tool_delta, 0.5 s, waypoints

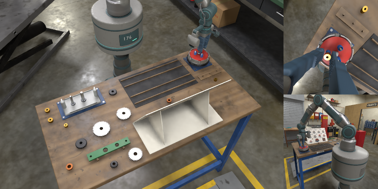R 338 995 1182, 1 100 0, -70 1 -71, 21. Base. Camera 1084, -1 77 64, 100 1 0

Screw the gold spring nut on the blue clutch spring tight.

R496498501500501546479 B500500500
